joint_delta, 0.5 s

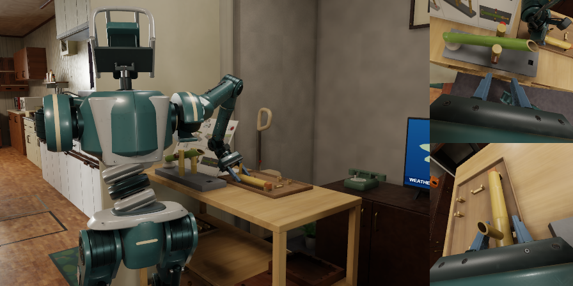R joints -49 128 -9 104 -73 75 15, 202 -529 34, -69 -32 -65, -19 95 -26, 46. L joints 97 -4 -88 95 -93 61 -155, 343 -222 199, 8 -52 -85, -98 -22 4, 40. Torso joints 353. Base. Camera -1180 229 433, 90 -41 -15, -41 -91 -1

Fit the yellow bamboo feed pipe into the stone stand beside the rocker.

R500499500499499499500461 B500500500
